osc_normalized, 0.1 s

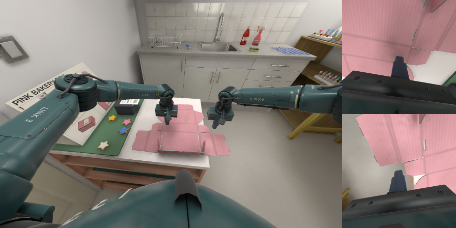R 541 -189 51, 5 0 -100, 0 100 0, 0. L 549 72 43, 6 -1 -100, 0 100 -1, 0. Base. Head 6 43. Camera 112 8 528, 72 7 -69, 10 -100 0

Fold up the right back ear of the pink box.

[0.016, -0.011, -0.018, 0.000, 0.000, 0.000, 1.00, 0.010, 0.003, -0.012, 0.000, 0.000, 0.000, 1.00, 0.000, 0.000, 0.000, 0.000, 0.000]
